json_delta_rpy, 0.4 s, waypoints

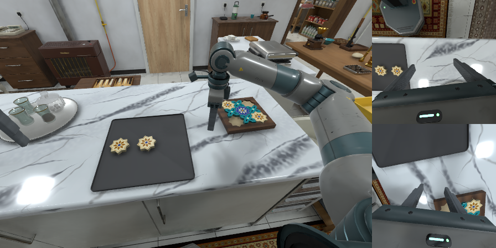R 545 -260 980, 0 0 -100, 88 -47 0, 69. L 503 378 1102, 0 0 -100, 0 100 0, 128. Base. Head -17 44. Camera 133 -24 1414, 68 -21 -70, -29 -96 0

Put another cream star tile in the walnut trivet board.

{"right": {"position": {"x": 9.6, "y": 183.2, "z": 0.7}, "rotation": {"roll": 0.3, "pitch": 0.1, "yaw": 15.6}}, "left": {"position": {"x": 0.0, "y": 0.7, "z": -0.3}}, "base": {"forward": 0.0, "left": 0.1, "turn_left": 0.0}, "head": {"pan": 0.1, "tilt": 0.0}}
